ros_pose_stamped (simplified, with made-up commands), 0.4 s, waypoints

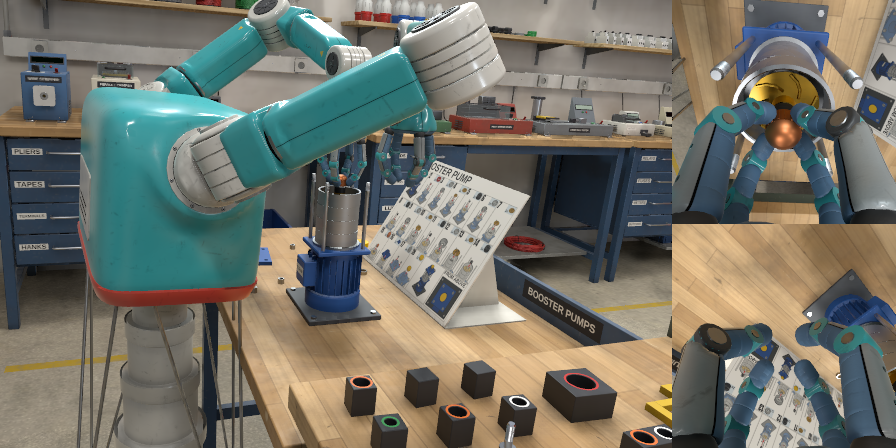R 360 -219 310, -1 0 -100, 11 99 0, 28, tips 0 -21 123, 21 0 123, 0 21 123, -20 0 123. L 340 -28 267, 0 0 -100, 74 68 0, 20, tips 0 16 125, 17 0 124, 0 -18 125, -17 0 124. Base. Camera -183 -1047 498, 44 86 -27, 90 -44 7
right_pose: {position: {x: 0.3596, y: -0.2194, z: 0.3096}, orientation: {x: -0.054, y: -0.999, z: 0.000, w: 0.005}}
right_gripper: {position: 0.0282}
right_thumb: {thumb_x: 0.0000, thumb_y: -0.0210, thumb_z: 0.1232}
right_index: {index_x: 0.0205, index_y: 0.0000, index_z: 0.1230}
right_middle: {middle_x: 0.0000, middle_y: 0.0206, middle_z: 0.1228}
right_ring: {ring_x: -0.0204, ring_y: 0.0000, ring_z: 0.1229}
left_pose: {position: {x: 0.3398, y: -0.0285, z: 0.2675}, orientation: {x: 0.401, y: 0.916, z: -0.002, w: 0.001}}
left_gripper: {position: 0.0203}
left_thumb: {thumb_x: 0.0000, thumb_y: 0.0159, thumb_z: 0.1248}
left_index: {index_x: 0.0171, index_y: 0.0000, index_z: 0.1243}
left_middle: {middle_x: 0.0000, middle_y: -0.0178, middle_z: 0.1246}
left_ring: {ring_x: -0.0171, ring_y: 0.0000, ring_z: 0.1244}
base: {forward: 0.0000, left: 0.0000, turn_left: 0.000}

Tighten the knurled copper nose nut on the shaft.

right_pose: {position: {x: 0.3597, y: -0.2194, z: 0.3096}, orientation: {x: -0.054, y: -0.999, z: -0.002, w: 0.002}}
right_gripper: {position: 0.0284}
right_thumb: {thumb_x: 0.0000, thumb_y: -0.0212, thumb_z: 0.1230}
right_index: {index_x: 0.0212, index_y: 0.0000, index_z: 0.1228}
right_middle: {middle_x: 0.0000, middle_y: 0.0209, middle_z: 0.1229}
right_ring: {ring_x: -0.0211, ring_y: 0.0000, ring_z: 0.1227}
left_pose: {position: {x: 0.3391, y: -0.0284, z: 0.2656}, orientation: {x: 0.676, y: 0.737, z: -0.003, w: 0.001}}
left_gripper: {position: 0.0042}
left_thumb: {thumb_x: 0.0000, thumb_y: 0.0041, thumb_z: 0.1159}
left_index: {index_x: 0.0000, index_y: 0.0000, index_z: 0.1126}
left_middle: {middle_x: 0.0000, middle_y: 0.0013, middle_z: 0.1119}
left_ring: {ring_x: 0.0009, ring_y: 0.0000, ring_z: 0.1127}
base: {forward: -0.0003, left: 0.0000, turn_left: 0.000}
